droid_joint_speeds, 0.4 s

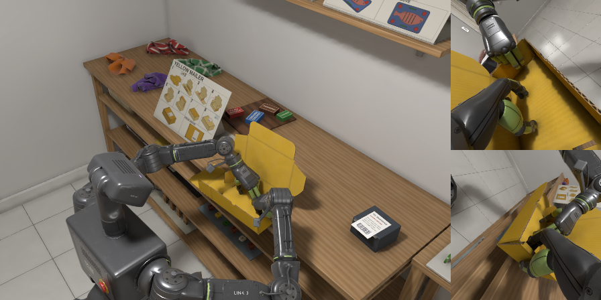R joints 71 38 -54 95 83 -79 -47, 536 -125 874, 36 -10 -93, 2 99 -11, 8, tips 13 34 124, 23 57 124, 6 57 124, -10 44 55, -22 41 51. L joints 82 22 -70 70 98 -70 -46, 568 20 858, 14 -1 -99, -3 100 -1, 59, tips 14 -12 124, 22 -86 125, 6 -85 125, -10 -41 65, -21 -39 59. Torso joints 266. Base. Camera -303 -823 2022, 53 59 -61, 74 -67 0

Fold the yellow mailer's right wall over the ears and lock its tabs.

[0.18, -0.12, -0.09, -0.06, -0.08, -0.22, 0.06, 1.00, 0.002, 0.037, -0.014, -0.002, -0.008, -0.005, -0.002, -0.021, -0.010, 0.000, -0.002, 0.001, 0.002, -0.001, 0.002, 0.00, 0.00, 0.00, 0.01, 0.00, 0.00, 0.00, 0.37, 0.000, 0.000, 0.000, 0.000, 0.000, 0.000, 0.000, 0.000, 0.000, 0.000, 0.000, 0.000, 0.000, 0.000, 0.000, 0.001, 0.000, 0.000, 0.000]
